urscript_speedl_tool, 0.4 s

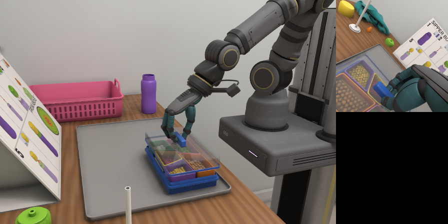R 31 276 626, -1 100 1, -94 0 -34, 10, tips 13 28 104, 18 51 105, 4 51 105. Base. Camera 368, 1 32 95, 100 -2 0

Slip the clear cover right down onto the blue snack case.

speedl(in_tool([0.000, -0.002, 0.024, 0.00, 0.00, 0.00]), a=5)
rq_move(255)
set_thumb([0.000, 0.000, 0.000])
set_index([0.000, 0.000, 0.000])
set_middle([0.000, 0.000, 0.000])
set_base([0.000, 0.000, 0.000])
